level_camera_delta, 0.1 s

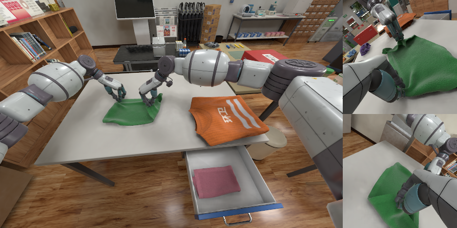R -125 475 502, 0 100 0, -100 0 -5, 0, tips 21 55 152, 30 66 154, 6 58 153. L -356 516 593, -1 100 -1, -100 -1 -3, 0, tips 21 -45 154, 30 -66 156, 5 -65 154. Base. Head -6 49. Camera 1350, 0 75 66, 100 0 0

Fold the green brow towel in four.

R500500500t504523490i499482492m501494496 L500500500t503468487i498523490m502509496 B500500500 E500500
